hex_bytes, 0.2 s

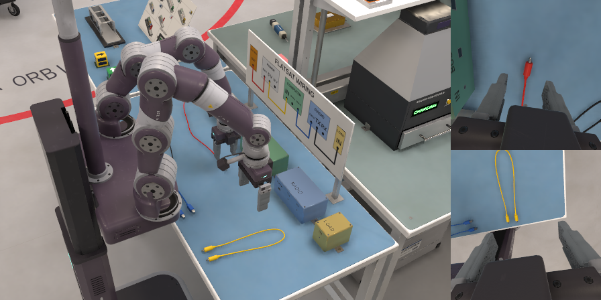R 89 1033 974, 0 100 0, 45 0 -90, 94. L 15 1279 1406, -3 100 -2, -90 -3 -44, 54. Base. Camera 1349, 1 67 74, 100 -1 0

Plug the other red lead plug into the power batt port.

8027FC7FF8008008000008058018018088028116C0800800800
